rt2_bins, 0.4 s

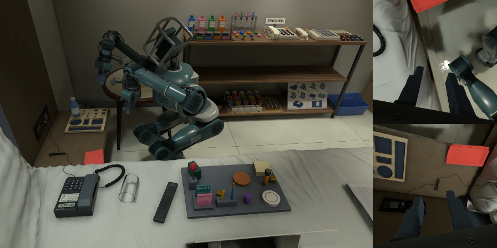R 399 -169 823, 32 0 -95, 0 100 0, 35. L 367 160 812, 8 -10 -99, -79 -61 0, 35. Base. Camera 778 1236 1547, -46 -67 -59, -84 55 4

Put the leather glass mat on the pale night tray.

0 128 128 128 128 128 128 174 128 128 128 128 128 128 173 122 132 167
